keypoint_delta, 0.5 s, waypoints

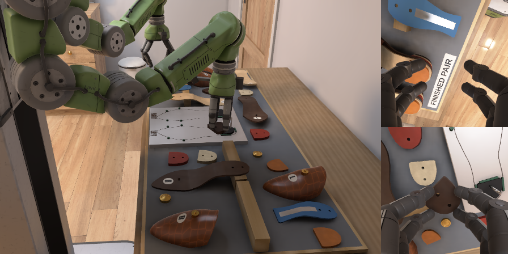R 87 458 869, -1 100 0, 19 1 98, 26, tips 19 -21 146, 18 21 147, -18 20 147, -18 -23 147. L -125 441 1340, 0 100 0, -93 0 -37, 52, tips 18 34 146, 18 -34 146, -18 -34 146, -18 34 146. Base. Camera 565, 0 48 88, 100 -1 0

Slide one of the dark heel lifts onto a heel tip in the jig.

R531506591492501524513500483t499508498i500486495m500487496r500515495 L500500500496501499504501502t500501500i500500500m500499500r500500500 B500500500
